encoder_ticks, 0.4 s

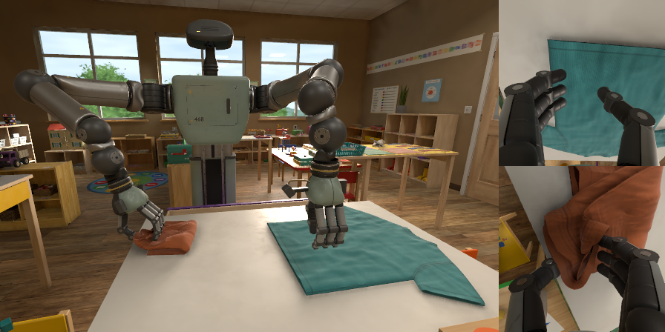R joints 101 58 -124 117 -48 3 63, 456 -213 814, 4 33 -94, 10 94 33, 42, tips 0 -31 145, 23 29 147, 0 29 146, -23 29 147. L joints 103 21 -121 65 -71 22 134, 654 217 881, -1 0 -100, -100 0 1, 43, tips 0 31 145, 23 -30 146, 0 -29 147, -23 -29 147. Torso joints 690. Base. Camera 1131 -38 1167, -96 18 -23, 18 98 0
3203,2703,636,3380,1503,2087,2760,42,0,-31,145,23,29,147,0,29,146,-23,29,147,3218,2287,670,2788,1238,2301,3574,43,0,31,145,23,-30,146,0,-29,147,-23,-29,147,690,0,0,2048

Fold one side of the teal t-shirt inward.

3202,2747,639,3392,1486,2089,2727,42,0,-30,145,23,29,146,0,29,146,-23,29,147,3218,2287,670,2788,1238,2301,3574,43,0,32,145,23,-29,146,0,-30,147,-23,-29,147,690,0,0,2048
